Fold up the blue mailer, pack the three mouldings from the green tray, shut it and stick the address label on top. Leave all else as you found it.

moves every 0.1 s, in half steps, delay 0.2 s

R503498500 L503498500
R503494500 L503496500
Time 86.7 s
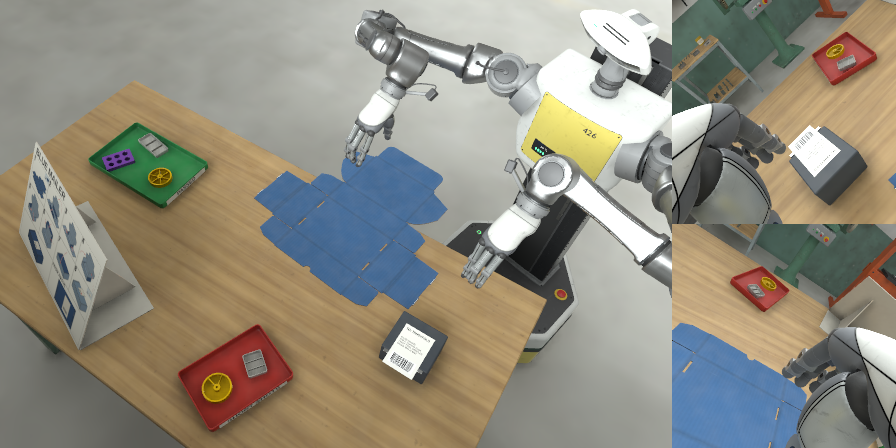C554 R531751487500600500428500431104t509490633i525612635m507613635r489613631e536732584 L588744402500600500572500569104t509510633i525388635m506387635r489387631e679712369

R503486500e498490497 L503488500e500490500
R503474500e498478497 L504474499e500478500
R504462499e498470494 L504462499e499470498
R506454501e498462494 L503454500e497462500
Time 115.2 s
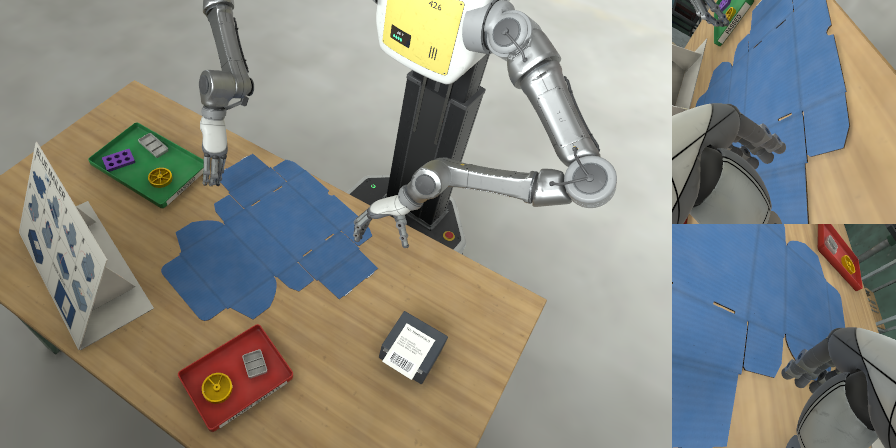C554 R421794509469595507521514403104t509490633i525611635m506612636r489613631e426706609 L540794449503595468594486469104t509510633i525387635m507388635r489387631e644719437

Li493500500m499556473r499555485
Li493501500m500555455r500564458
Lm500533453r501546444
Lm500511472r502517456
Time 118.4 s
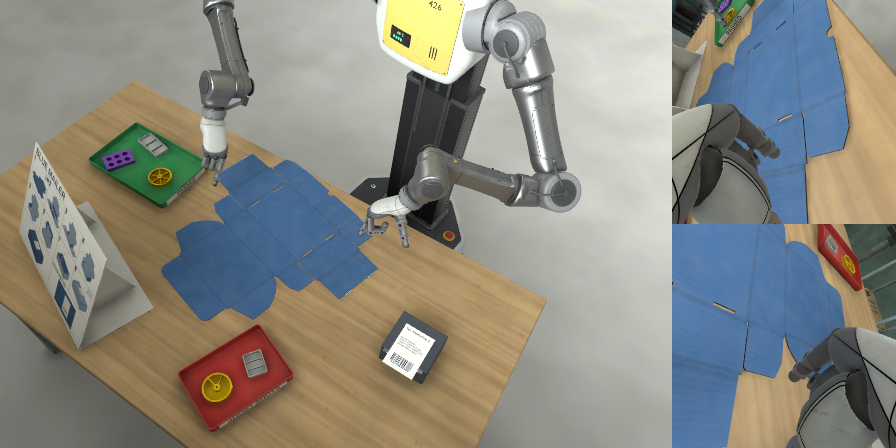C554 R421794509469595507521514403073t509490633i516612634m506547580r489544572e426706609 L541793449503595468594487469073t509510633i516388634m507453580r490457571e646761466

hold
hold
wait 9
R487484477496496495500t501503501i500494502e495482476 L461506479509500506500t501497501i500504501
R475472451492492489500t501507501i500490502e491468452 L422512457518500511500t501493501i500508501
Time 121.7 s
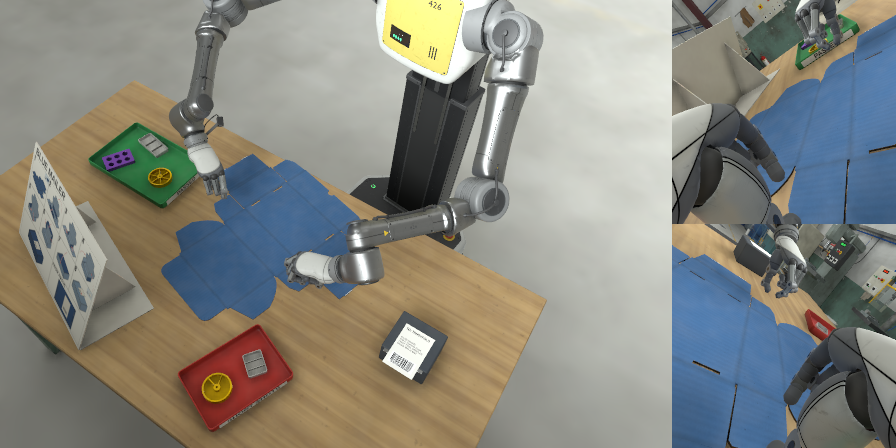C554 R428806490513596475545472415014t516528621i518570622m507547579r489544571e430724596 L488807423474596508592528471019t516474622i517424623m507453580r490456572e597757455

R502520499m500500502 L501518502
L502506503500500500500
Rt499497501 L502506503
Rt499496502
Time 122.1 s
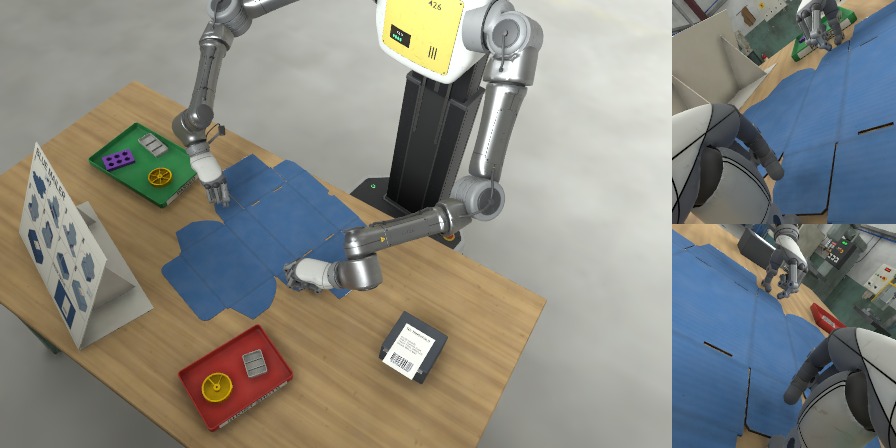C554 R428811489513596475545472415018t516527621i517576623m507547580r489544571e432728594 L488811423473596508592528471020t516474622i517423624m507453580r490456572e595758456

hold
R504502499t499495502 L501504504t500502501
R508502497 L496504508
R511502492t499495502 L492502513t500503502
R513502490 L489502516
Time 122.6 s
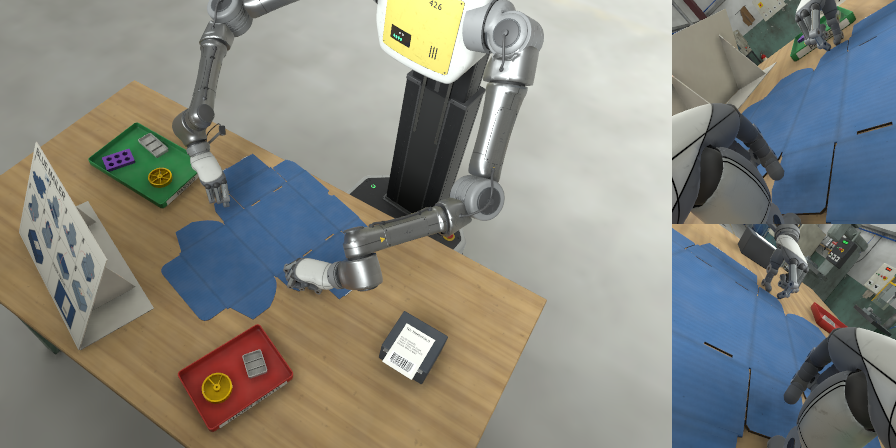C554 R429811489512596476545473415020t516526622i517576623m507547580r489544571e432728594 L488811423474596508592527471020t516475621i517423624m507453580r490456572e595758456

R514494492498500497500e500498490 L492494513501500502500
R512480493495500496500 L496480511502500506500t500500501
R513462490491500494500t501503500 L494462512503500510500
R518444487488500494500t501507499 L492444519504500515500t501495499
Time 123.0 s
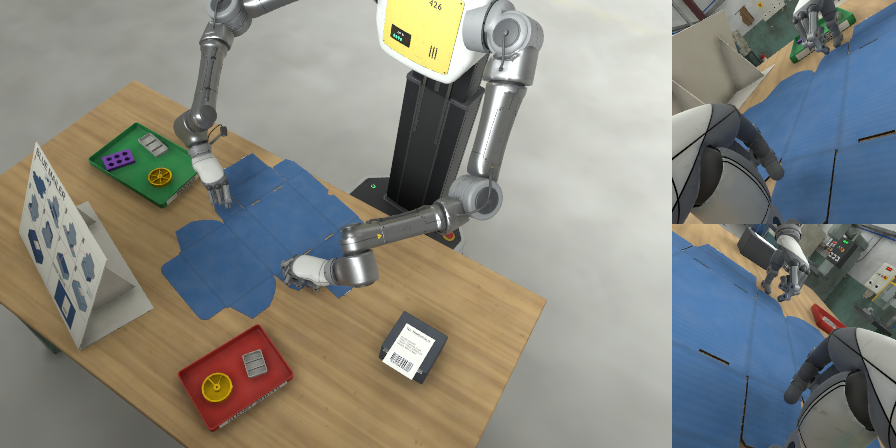C554 R430810487513596475545472415027t514518623i517576623m507547580r489544571e431726593 L486810425473596508592528471025t515480623i517423624m507453580r490456572e595759457

R529438478484500492500t502510499 L483440531505500516500t502491499
R539444468483500491500t503514498 L471446542508500517500t502488498
R549462455486500491500t503517498 L460462550508500517500t503485498
R554482446488500491500t503518498e507516467 L451484558507500512500t503484498
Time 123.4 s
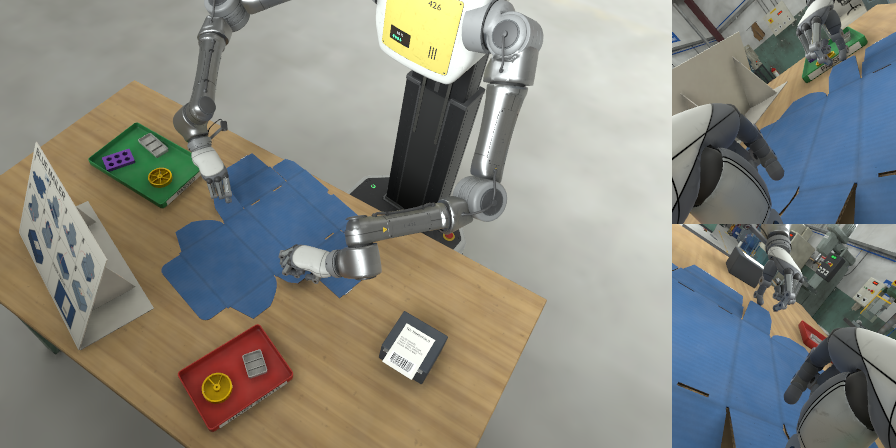C554 R433799484517593467543463418033t513513623i517577623m507547580r489544571e430725596 L483799428464593510588537472031t514485623i517423624m507453580r490456572e597760457

R552508443t502513499 L448512554t502489500
R540520447499502498500t501507499 L451530545
R539538458505500504500t501503500 L457546540498500494500t499504504
R535546466514500509500t500499501 L467548535493500485500t499503502
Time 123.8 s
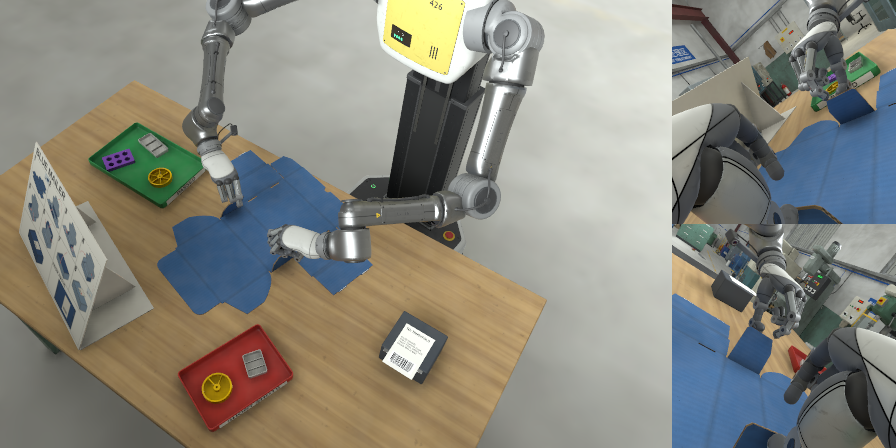C554 R443796472521590462542457420014t517531621i517577623m507547580r489544571e432727588 L473796439459590513586543473012t517467620i517423624m507453580r490456572e591763462

R526538478514500509500t499497501 L479538526493498485500t499504502
R513516490t499495501 L492518513t499505502
R499488506502502503500t499495501e492478493 L508490497499500498500t499506501
R485458519505502504500t499494501e479450506 L519460483499500496500t499506501i500503499
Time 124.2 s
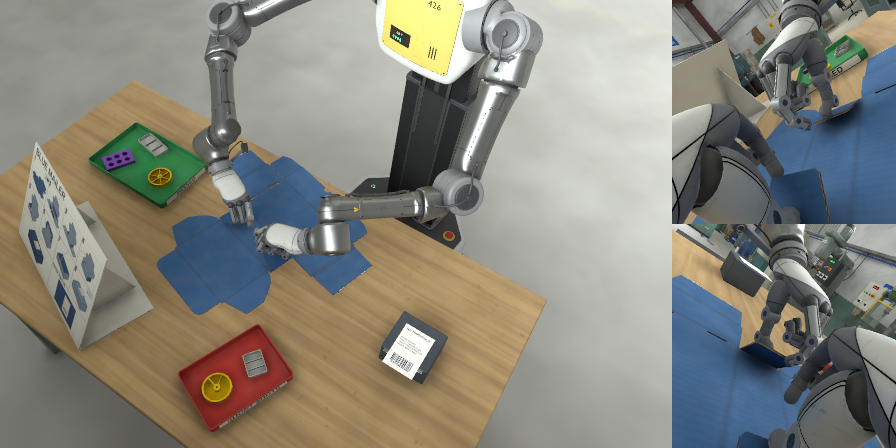C554 R449805466517594469544465417014t517531621i517577623m507547580r489544571e433726578 L466805445467594510590535472016t516470622i517421624m507453580r490456572e585763465

R481436532505500504500t499495501e473434518 L533438475498500494500
R483430543505498504500 L545430476498500494500t500501500
R491434557505498504500t500499500 L559434485499504496500t500500499i500499500
R503442570507496502500 L573444497499510496500i500499500
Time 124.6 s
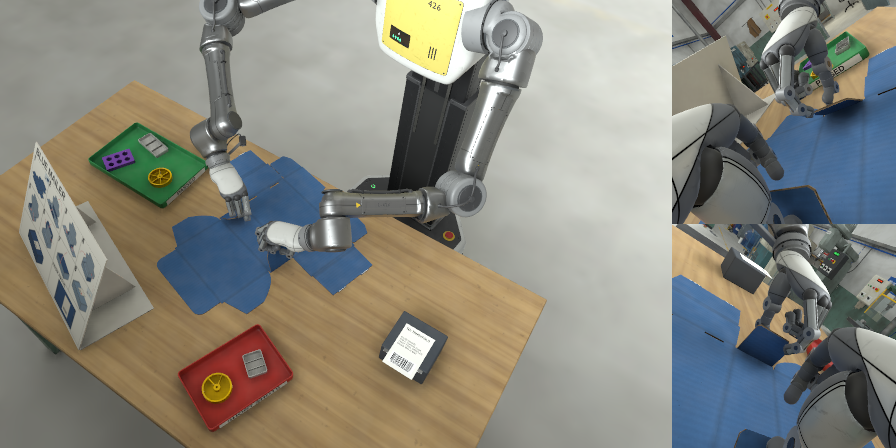C554 R445796471514595472544469416020t515525623i517577623m507547580r489544571e427712583 L471796441470595509591531472021t515476623i517424623m507453580r490456572e590760460

R519460581504492502500 L584464511499516496500
R533486586503486500500e494484562 L592488525500524497500
R542504589502484499500e500504563 L592504535502532499500
R547508588502484499500e503508563 L592510538502534499500
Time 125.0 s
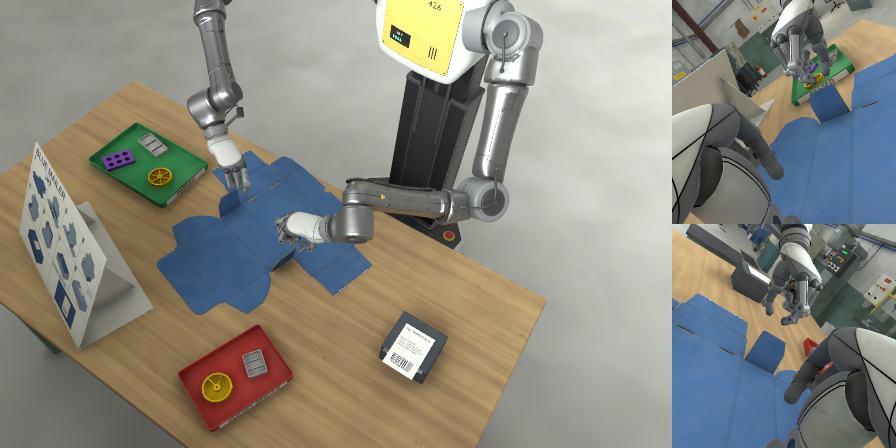C554 R447786487513596476548472417021t515525622i517577623m507547580r489544571e424701597 L487786441474596509589528464021t515475622i517423623m507453580r490456572e605759455

R547510588502482499500e505508559 L593510540502534499500
R547510588500482500500e506506558 L593510540503534500500
R547516588499484498500e508508554 L592516538503532500500
R546526583500486497500e510514550 L589526541502528499500
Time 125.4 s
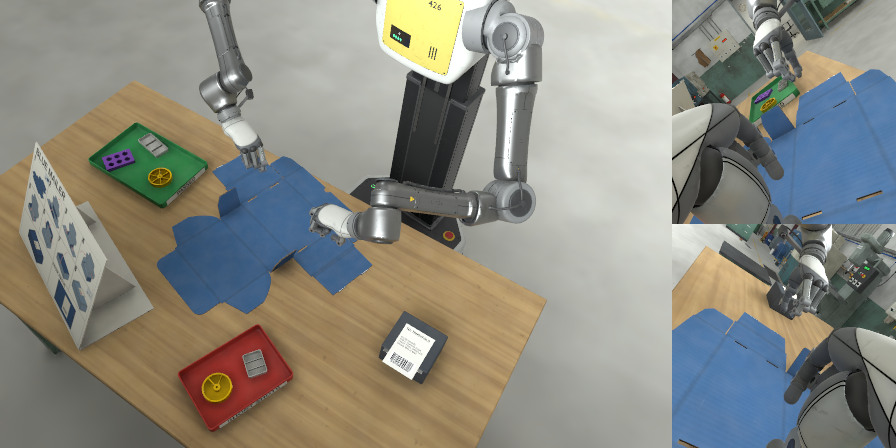C554 R456788506516596478558473423021t515525622i517577623m507547580r489544571e425700611 L507788450477596515577527443021t515475622i517423623m507453580r490456572e620758454

R544544572502488499500 L577544539502522499500
R540566555 L561566534502512499500
R529560535 L539562525502506499500
R514528515 L517530512
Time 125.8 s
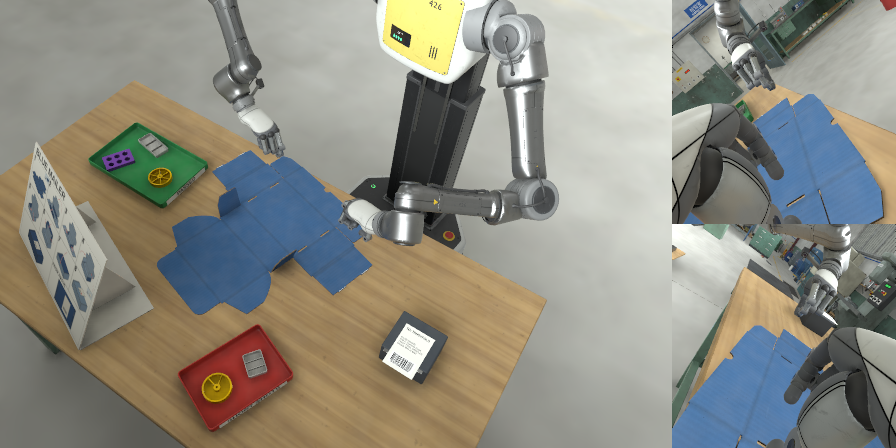C554 R466796523518596479564472429021t515525622i517577623m507547580r489544571e427705620 L525796458480596519566528430021t515475622i517423623m507453580r490456572e632759459

R504504505 L505506504
hold
R503498500
hold
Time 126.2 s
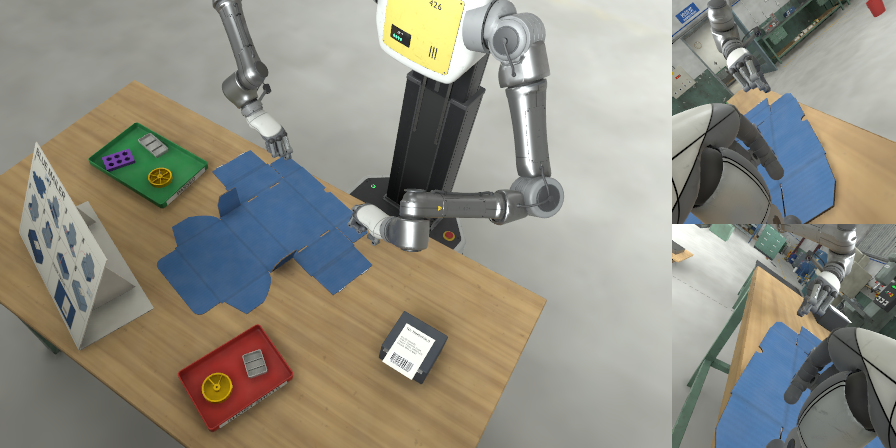C554 R468802526519596480564472429021t515525622i517577623m507547580r489544571e428707621 L528802460481596520565528429021t515475622i517423623m507453580r490456572e634761460

hold
R504496499
L503498500
R503498500
hold
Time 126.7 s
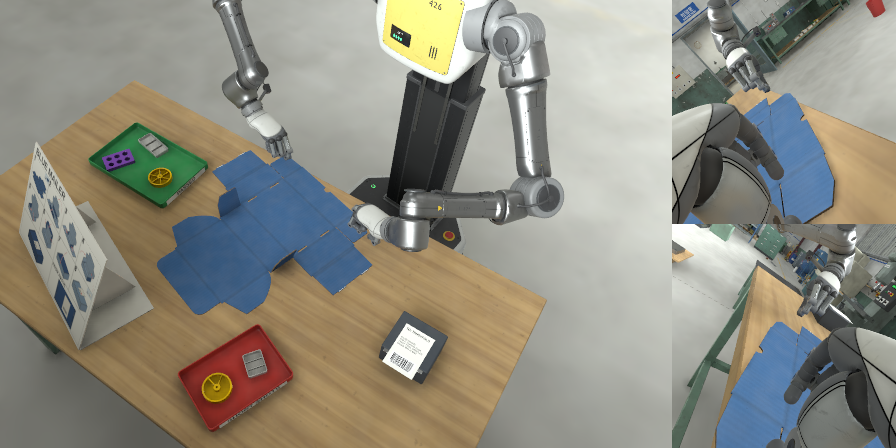C554 R468802526519596480564472429021t515525622i517577623m507547580r489544571e428707620 L528802460481596520565528429021t515475622i517423623m507453580r490456572e634760460

hold
R487524510 L483522508500502500500
R476546518 L468544514
R482546513e508534504 L474542512500502500500
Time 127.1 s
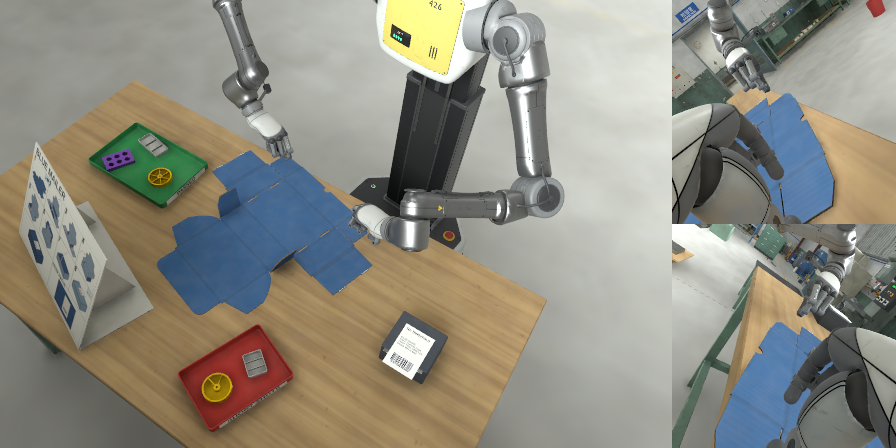C554 R467804527519596480565472429021t515525622i517577623m507547580r489544571e428709621 L527804461481596520565528429021t515475622i517423623m507453580r490456572e632761461

R495532504 L489528506
R506514495 L498516507
R511502492 L497504510500500500500
R514500489 L494500512
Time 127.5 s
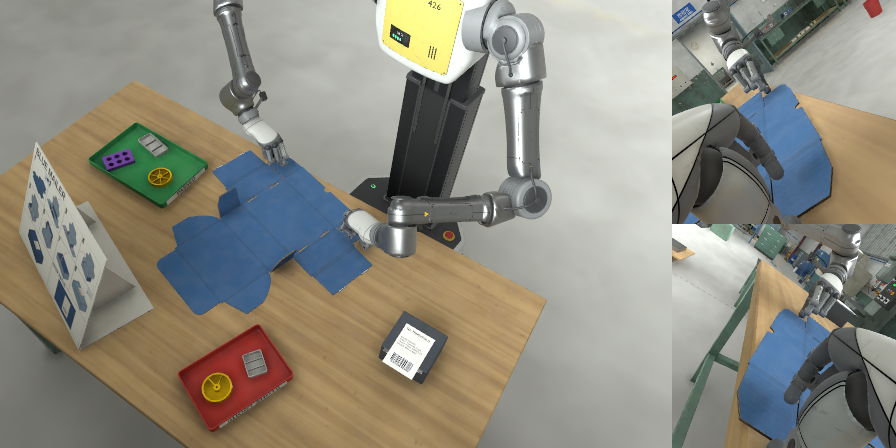C554 R465811528519596480564472429021t515525622i517577623m507547580r489544571e430714621 L523811463481596521564528428021t515475622i517423623m507453580r490456572e628764462

R513498490 L491498512t500500501
R510486490496500498500 L493486510502500503500
R508470491494500495500 L493470510506500505500t501496501
R514452489491500492500t501506499 L490452513509500508500
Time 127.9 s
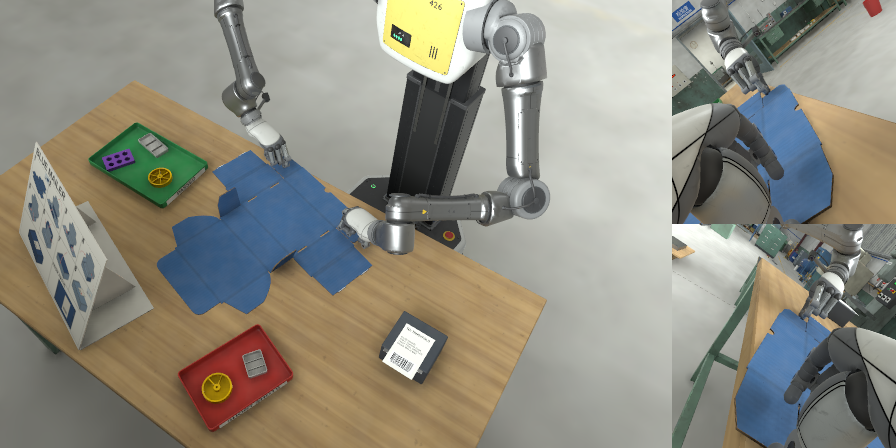C554 R467810526519596479564472429026t515520623i517577623m507547580r489544571e429714620 L522810465481596521564528429026t515480623i517423623m507453580r490456572e627764463

R521442481488500491500t502508499 L484442522511500512500t502491499
R533444470487500490500t502512498 L475444534512500513500t502488498
R541452459488498487500t503514498e500514487 L465454544514502512500t503485498
R550470450488498487500t503518499e499524468 L456472554513502510500t503482498
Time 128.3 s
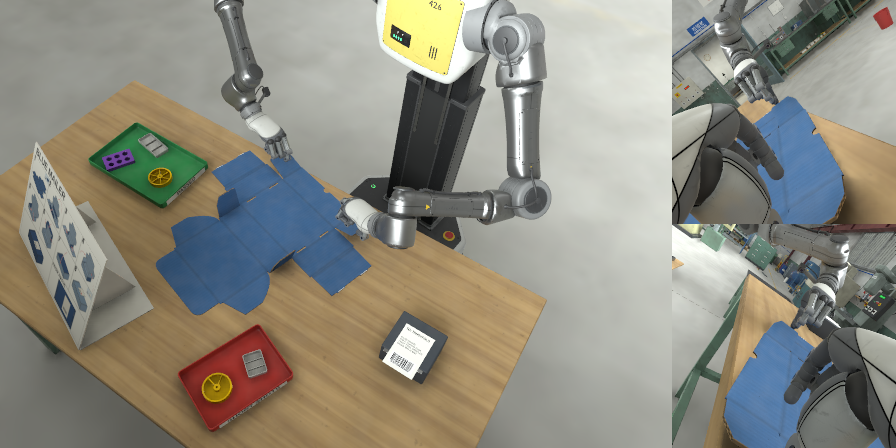C554 R470799522524593472562464430031t514514622i517577623m507547580r489544571e430712623 L519798468475593527563537431031t514485623i517423623m507453580r490456572e627764462

R556492445490500490500t503517500e499534456 L452496559512502509500t503483499
R554520449496500495500t501508502e498534444 L455522557507500502500t501493501
R549536455501500502500t500499503e492514423 L462536549499498498500t500501503
R543544460509500508500t500498502e484476387 L469542541491500494500t499502502
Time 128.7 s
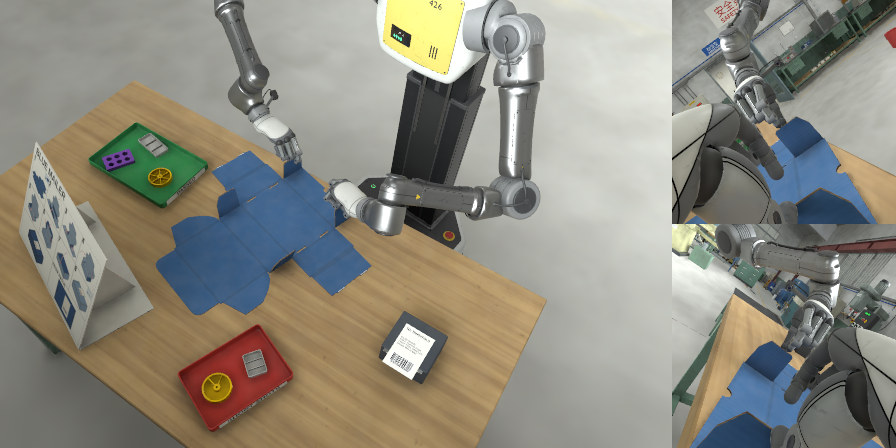C554 R480796511529590468560457433012t517534620i517577623m507547580r489544571e428716614 L508796479472590533560543433012t517466620i517423623m507453580r490456572e619768465

R534546469514500512500t499495502e483438352 L477548533486500488500t499505502
R518528484507500510500t499494502 L486530518t499506501
R502504499502500506500t499494501 L500504503496500498500t499506501
R489470516504500505500t499494500 L514470492496500498500t499506501
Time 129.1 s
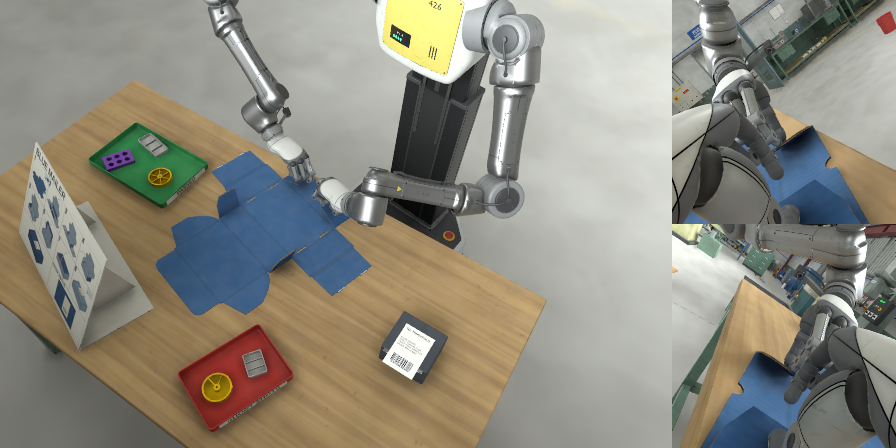C554 R486805505524594474563465431015t516530622i517577623m507547580r489544571e426707590 L503805485477594526563535430015t516470622i517423623m507453580r490456572e613770468

R479442529505500504500t499495500 L524442479495500496500t499505501
R474426532506500505500t499496500 L530426467495500496500t499504500
R465422534506500505500t500499500 L533422457495498496500t500501499
R448434534e498468587 L533436437496492495500e520470467
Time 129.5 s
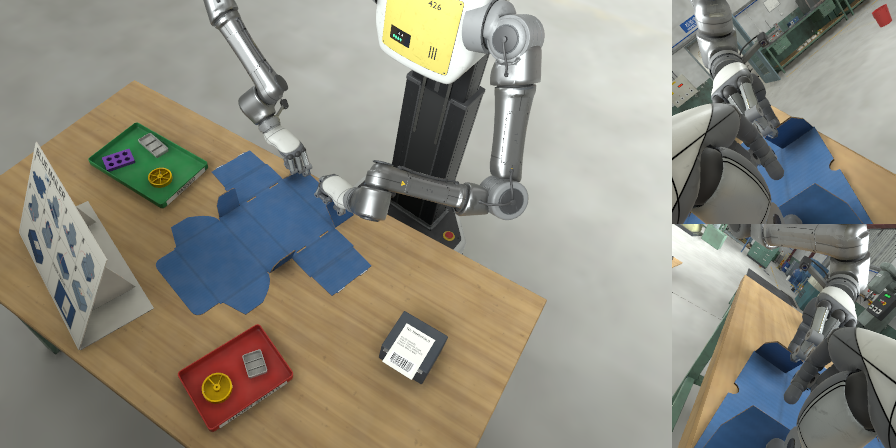C554 R481795510521595477564469429021t515524623i517577623m507547580r489544571e424692591 L507795481479595523564531429021t515476623i517423623m507453580r490456572e616766463

R429454539502500503500e503510616 L531458421498484497500
R413476541e509534611 L527478409499476498500
R402494539e513540586 L525494401500472500500
R402502537e512532559 L524504396500472500500
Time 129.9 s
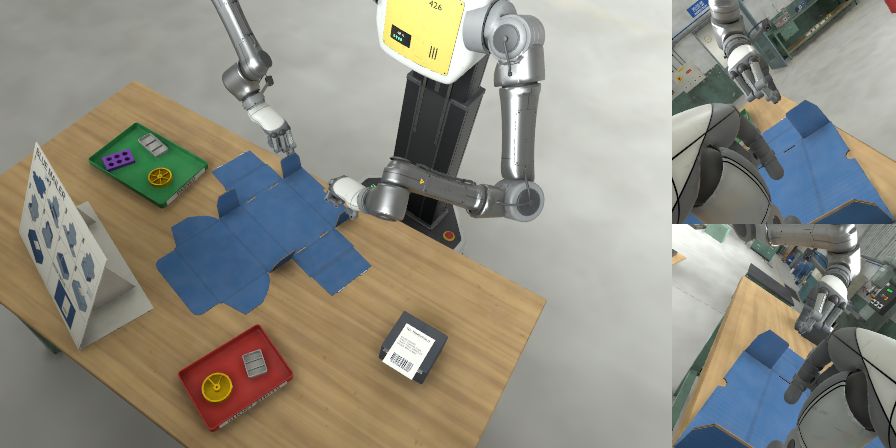C554 R466785518518596479564472428021t515524623i517577623m507547580r489544571e425690612 L514785464479596518572528436021t515476622i517423623m507453580r490456572e623760457

R404508533 L523510397500474500500
R410528531 L520528404500478500500
R419550526 L517550414499484498500
R429568519 L511568426497492500500
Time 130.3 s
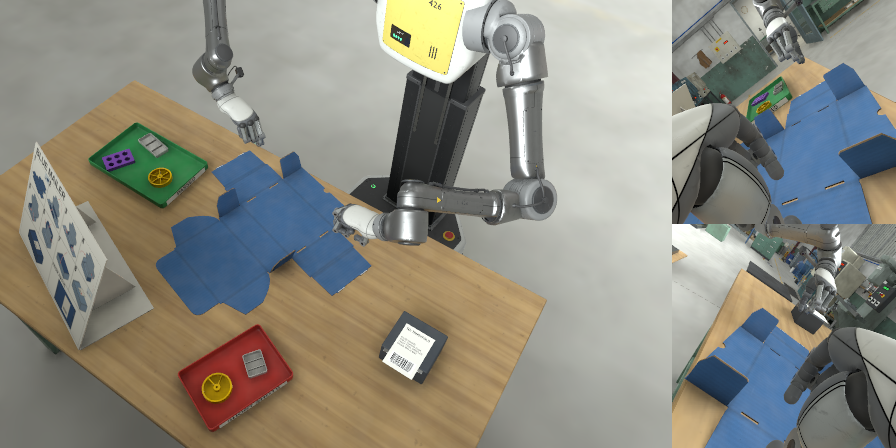C554 R445788525519596479564472429021t515524623i517577623m507547580r489544571e427697622 L518788442476596515583528452021t515476622i517423623m507453580r490456572e628758456

R444574512e501558472 L506574442
R469548506501500502500e500536477 L506550468
R492516503
hold
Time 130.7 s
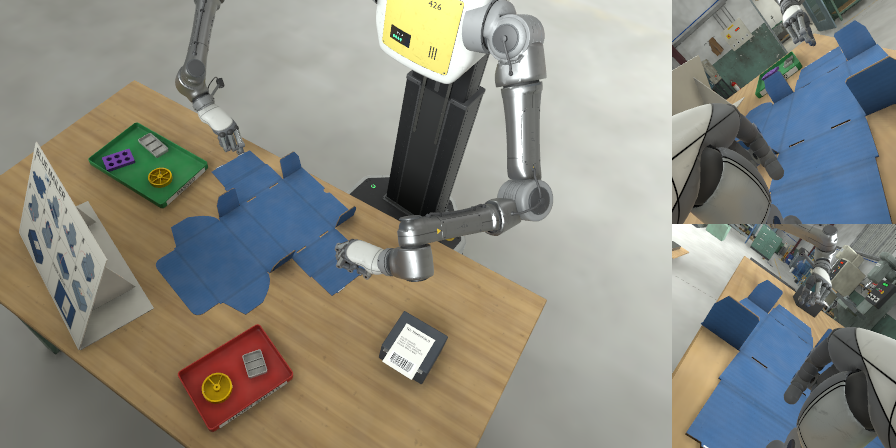C554 R432802528519596479564471429021t515524623i517577623m507547580r489544571e428708619 L519802429476596514585528454021t515476622i517423623m507453580r490456572e624758455

hold
L501500502
hold
R499498498
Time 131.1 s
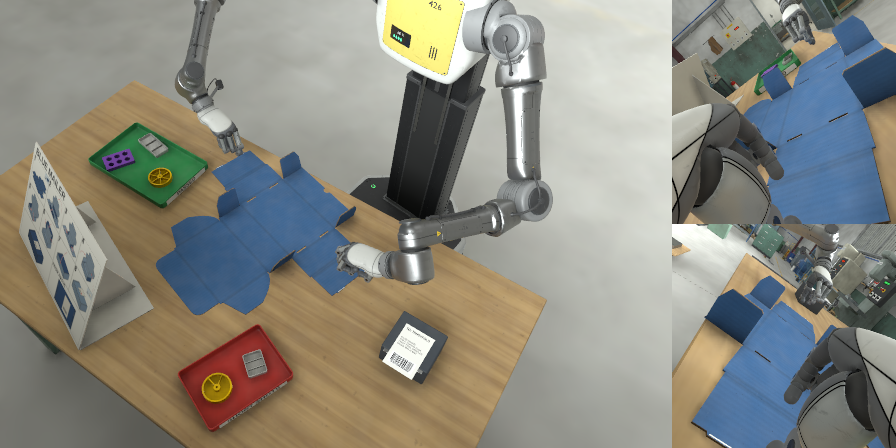C554 R433802529519596479564472429021t515524623i517577623m507547580r489544571e428708619 L520802429476596513585528454021t515476622i517423623m507453580r490456572e624759456

R499498498
hold
hold
hold
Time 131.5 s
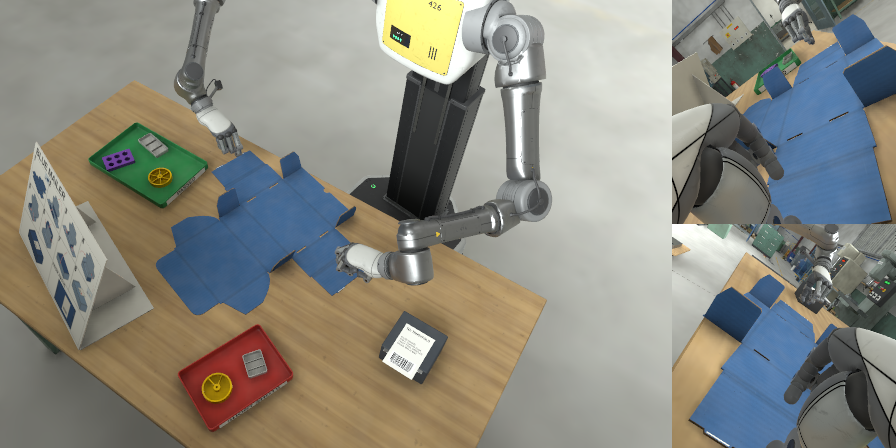C554 R432802528519596479564472429021t515524623i517577623m507547580r489544571e428708619 L520802429476596513585527454021t515476622i517423623m507453580r490456572e624759456

R503524500 L499524498
R502548499 L496548498
R503546498 L497546500
R504528499 L498528501
R508510497 L498512507
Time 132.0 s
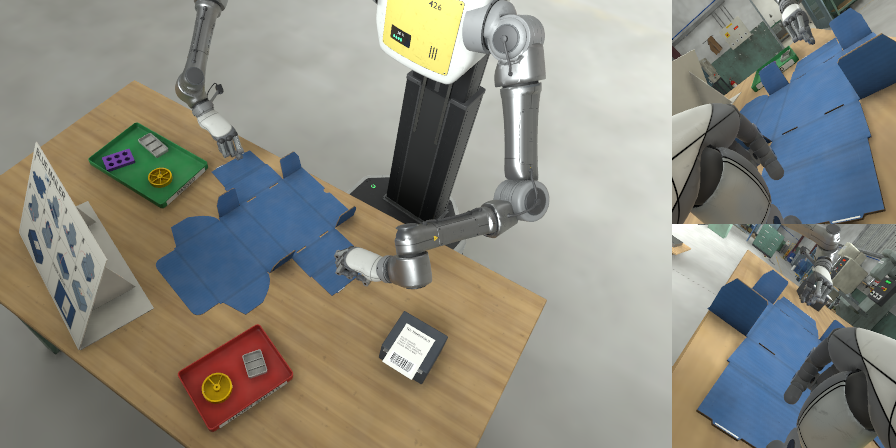C554 R432809528519596479564472429021t515524623i517577623m507547580r489544571e429714617 L519809428476596513585528454021t515476622i517423623m507453580r490456572e622760457

R512502493 L496502511
R514500489e497500482 L491500512
R513498488e498496487 L490498510
R510488490t500501500 L493488508t500499501
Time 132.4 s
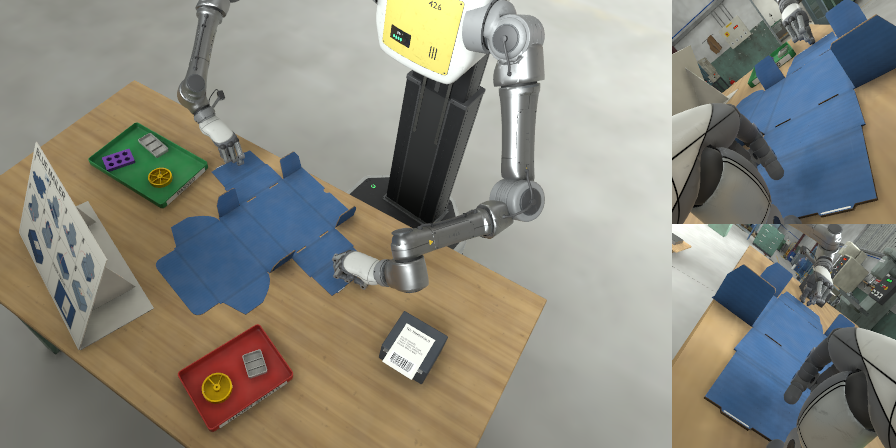C554 R433811527518596479564472429021t515524622i517577623m507547580r489544571e428714615 L518811430476596513585527454021t515476622i517423623m507453580r490456572e621761458

R510478493 L496476508
R510466493t501506499 L496464508t501494500
R513460490500500500500 L494460512
R518458487t502509499 L489460516t502491499
